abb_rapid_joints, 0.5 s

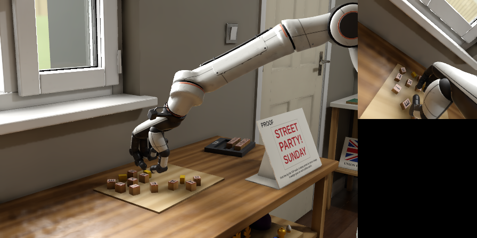R joints -17 29 90 -49 42 52, 751 141 805, 0 -1 -100, 94 -34 0, 9, tips 25 45 155, 25 89 157, 9 62 105, -14 57 94, -30 55 84. Torso joints 349. Base. Camera 179 1162 1218, 42 -88 -21, -90 -43 1
MoveAbsJ [-16.7,28.7,90.1,-48.9,42.1,51.5], vmax, fine, tool0;
g_MoveTo 8.7;
Set_thumb [24.6,45.2,154.5];
Set_index [25.3,88.6,157.2];
Set_middle [9.2,61.8,104.9];
Set_ring [-14.1,57.2,93.7];
Set_little [-30.4,55.5,84.4];
Set_torso [349.4];
Set_base [0.0,0.0,0.0];

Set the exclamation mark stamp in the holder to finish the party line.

MoveAbsJ [-21.8,34.2,83.9,-51.7,46.7,56.5], vmax, fine, tool0;
g_MoveTo 8.1;
Set_thumb [24.8,45.8,154.5];
Set_index [25.3,88.5,157.1];
Set_middle [9.2,62.0,104.5];
Set_ring [-14.1,57.2,93.4];
Set_little [-30.1,55.4,84.1];
Set_base [0.0,-0.1,0.0];
